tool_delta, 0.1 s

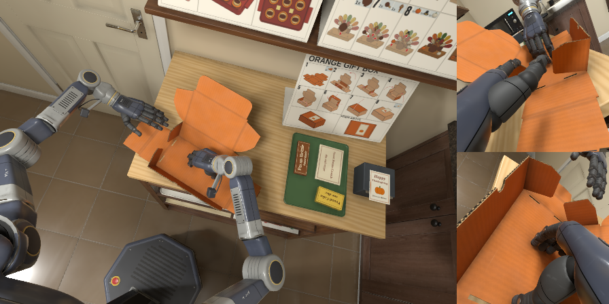R -7 950 282, 0 100 1, -86 -1 52, 79, tips 15 -1 124, 21 93 126, 4 93 125, -12 95 122, -28 95 107. L -231 928 436, 34 90 -26, -88 40 25, 45, tips 73 -88 77, 27 -143 97, 4 -153 102, -17 -144 98, -39 -118 91. Base. Camera 1876, 9 93 35, 100 -9 0

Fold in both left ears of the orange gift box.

R502498511501501499499t500502501i500500500m500500501r500500500l500500500 L499500500500500500512t513514500i500500500m500500500r500500500l500498498 B500500500
